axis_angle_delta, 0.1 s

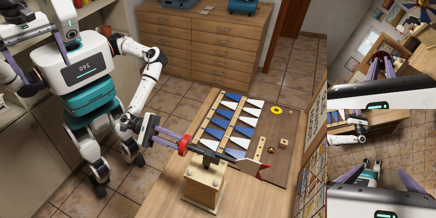R 331 -172 516, 0 0 -100, 0 -100 0, 128. L 700 53 272, 97 18 17, 24 -66 -71, 22. Base. Camera 1049 -259 888, -58 44 -69, 66 75 -8

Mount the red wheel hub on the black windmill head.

right position: 0.0 0.0 0.0
left position: 0.4 0.1 0.0; gripper: 0.0
base: 0.0 0.0 0.0
